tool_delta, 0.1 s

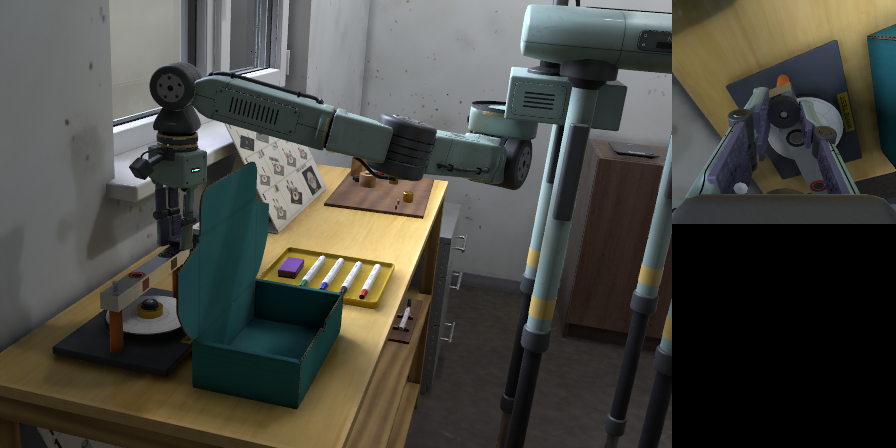R -233 393 1056, 0 100 0, 80 0 -60, 28. Base. Camera 521, 2 32 95, 100 -7 0

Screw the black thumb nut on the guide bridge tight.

R500500500500500498514
